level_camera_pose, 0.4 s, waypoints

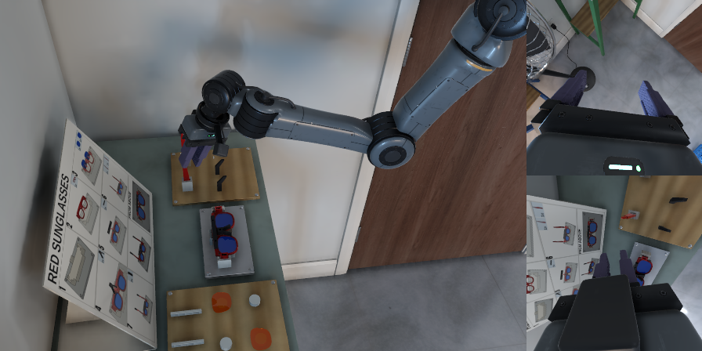R -131 813 844, -38 93 2, 81 32 49, 22. L 407 796 289, -35 85 39, 78 3 63, 94. Base. Camera 1811, 3 71 70, 100 -4 0
R467703461462593502581532549022 L602699322465585539578503563094 B500500500

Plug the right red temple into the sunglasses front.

R463703467461592502546517587022
